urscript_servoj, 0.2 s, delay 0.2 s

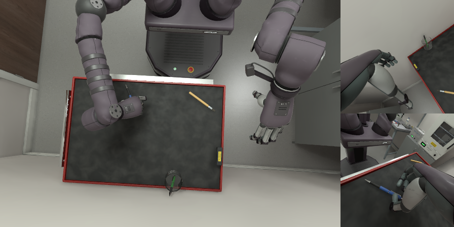R joints 23 45 45 65 -13 97 -92, 596 -229 28, -11 -5 -99, -42 91 0, 10, tips 16 23 122, 16 60 122, 7 35 80, -9 32 70, -22 31 62. L joints 0 18 32 70 -44 71 28, 644 193 313, 0 0 -100, -100 0 0, 114, tips 15 24 137, 21 -109 141, 4 -109 140, -13 -110 136, -28 -111 118. Torso joints 475. Camera 718 -56 1011, -9 -1 -100, -6 100 -1
servoj([0.4002, 0.7814, 0.7810, 1.1345, -0.2279, 1.6891, -1.6044]) # right
rq_move(234) # right
set_thumb([0.016, 0.023, 0.122]) # right
set_index([0.016, 0.060, 0.122]) # right
set_middle([0.007, 0.035, 0.080]) # right
set_ring([-0.009, 0.032, 0.070]) # right
set_little([-0.022, 0.031, 0.062]) # right
servoj([-0.0038, 0.3213, 0.5536, 1.2132, -0.7716, 1.2398, 0.4820]) # left
rq_move(0) # left
set_thumb([0.015, 0.024, 0.137]) # left
set_index([0.021, -0.109, 0.141]) # left
set_middle([0.004, -0.109, 0.140]) # left
set_ring([-0.013, -0.110, 0.136]) # left
set_little([-0.028, -0.111, 0.118]) # left
set_torso([0.475])

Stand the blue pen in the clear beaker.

servoj([0.4023, 0.7898, 0.7776, 1.1357, -0.2297, 1.6854, -1.6068]) # right
set_little([-0.022, 0.032, 0.062]) # right
servoj([-0.0039, 0.3220, 0.5536, 1.2122, -0.7717, 1.2402, 0.4818]) # left
